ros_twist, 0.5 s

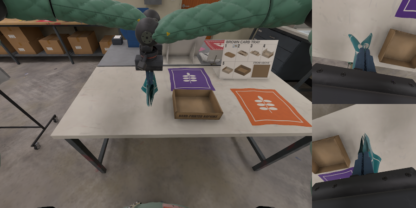R 623 28 255, 6 1 -100, 3 100 1, 2. L 763 25 255, -5 1 -100, -2 -100 0, 2. Base. Head 0 45. Camera 146 0 588, 70 0 -71, 0 -100 0

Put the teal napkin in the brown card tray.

right_twist: {linear: {x: -0.001, y: -0.201, z: 0.005}, angular: {x: 0.00, y: 0.00, z: 0.00}}
right_gripper: {position: 0.002}
left_twist: {linear: {x: 0.001, y: -0.201, z: 0.006}, angular: {x: 0.00, y: 0.00, z: 0.00}}
left_gripper: {position: 0.000}
cmd_vel: {linear: {x: 0.000, y: 0.000}, angular: {z: 0.000}}
head: {pan: 0.00, tilt: 0.00}
